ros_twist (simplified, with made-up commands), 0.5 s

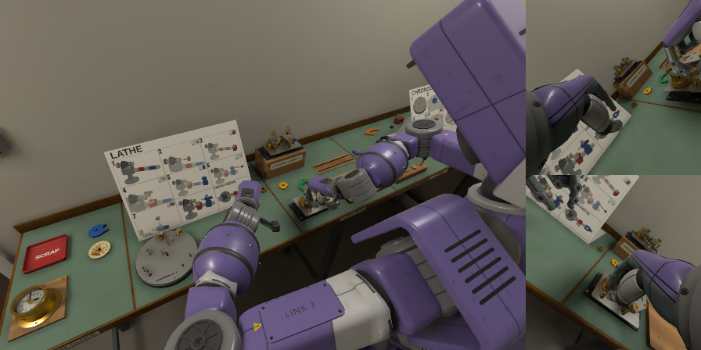R 438 73 74, 12 0 -99, 99 12 12, 7, tips 13 38 123, 25 59 126, 6 60 125, -10 43 56. L 495 264 121, 41 -18 -89, -76 47 -44, 11, tips 15 -28 124, 16 -66 125, 7 -44 74, -10 -40 66. Base. Camera 1 477 713, 67 -33 -67, -44 -90 0

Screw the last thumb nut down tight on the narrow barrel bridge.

right_twist: {linear: {x: 0.004, y: 0.001, z: 0.000}, angular: {x: 0.01, y: -0.01, z: 0.00}}
right_gripper: {position: 0.000}
right_thumb: {thumb_x: 0.003, thumb_y: 0.000, thumb_z: -0.002}
right_index: {index_x: 0.000, index_y: -0.002, index_z: -0.002}
right_middle: {middle_x: 0.000, middle_y: 0.000, middle_z: 0.000}
right_ring: {ring_x: 0.000, ring_y: 0.000, ring_z: 0.000}
left_twist: {linear: {x: 0.000, y: 0.000, z: 0.000}, angular: {x: 0.00, y: 0.00, z: 0.00}}
left_gripper: {position: 0.011}
left_thumb: {thumb_x: 0.000, thumb_y: 0.000, thumb_z: 0.000}
left_index: {index_x: 0.000, index_y: 0.000, index_z: 0.000}
left_middle: {middle_x: 0.000, middle_y: 0.000, middle_z: 0.000}
left_ring: {ring_x: 0.000, ring_y: 0.000, ring_z: 0.000}
cmd_vel: {linear: {x: 0.000, y: 0.000}, angular: {z: 0.000}}
